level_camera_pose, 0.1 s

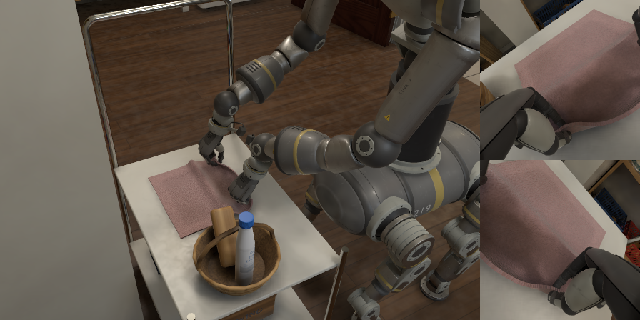R -54 902 1066, 26 94 20, -83 33 -45, 0, tips 13 31 104, 14 46 104, 6 38 53, -9 36 47, -18 35 43. L 26 903 917, 21 93 30, 83 -33 45, 0, tips 13 -32 103, 14 -47 103, 5 -38 53, -9 -36 47, -18 -35 43. Camera 1366, 1 64 77, 100 -2 0
R486726516526594520417533455000t500500500i500500500m500500500r500500500l500500500 L507726479521593530583467545000t500500500i500500500m500500500r500500500l500500500

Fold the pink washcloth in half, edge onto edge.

R488722518524595519416530455000t500509497i501492497 L508722481519594529584470545000t500493498i500506498l501501501
